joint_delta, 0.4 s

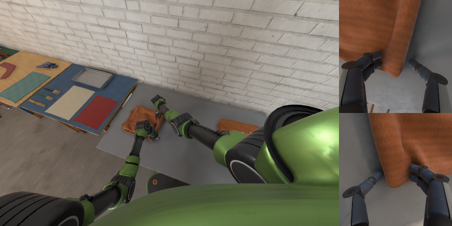R joints -16 37 34 -18 -92 -35, 627 -83 27, 16 16 -97, 55 80 23, 58, tips 0 -38 145, 12 37 147, -12 37 147. L joints -23 3 85 27 -90 75, 455 40 27, 20 14 -97, -56 -80 -23, 58, tips 0 38 146, 12 -37 147, -12 -37 147. Torso joints 740. Base. Head -15 58. Camera 101 -18 931, 51 -14 -85, -26 -97 0

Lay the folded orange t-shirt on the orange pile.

R492523458500521515501t500500500i500501500m500499500 L511503498499494491499t500500500i500500500m500500500 B500500500
